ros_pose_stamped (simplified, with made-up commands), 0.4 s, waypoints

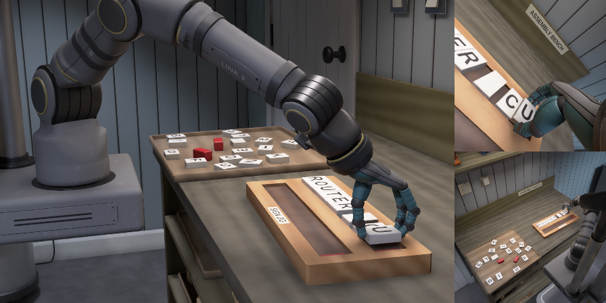R 491 -364 46, 0 0 -100, 100 -5 0, 42, tips 13 12 104, 18 66 105, 4 67 105. Base. Camera 93 -1165 369, 21 95 -23, 98 -22 -3
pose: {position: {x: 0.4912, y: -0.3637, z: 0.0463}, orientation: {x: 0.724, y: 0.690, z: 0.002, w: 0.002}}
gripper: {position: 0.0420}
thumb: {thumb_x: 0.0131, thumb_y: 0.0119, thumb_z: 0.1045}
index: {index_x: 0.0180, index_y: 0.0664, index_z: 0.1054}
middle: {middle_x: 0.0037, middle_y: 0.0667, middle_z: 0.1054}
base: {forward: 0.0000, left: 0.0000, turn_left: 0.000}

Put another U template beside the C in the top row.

pose: {position: {x: 0.4927, y: -0.3367, z: 0.0463}, orientation: {x: 0.724, y: 0.690, z: 0.002, w: 0.001}}
gripper: {position: 0.0273}
thumb: {thumb_x: 0.0139, thumb_y: 0.0260, thumb_z: 0.1025}
index: {index_x: 0.0177, index_y: 0.0571, index_z: 0.1044}
middle: {middle_x: 0.0037, middle_y: 0.0605, middle_z: 0.1043}
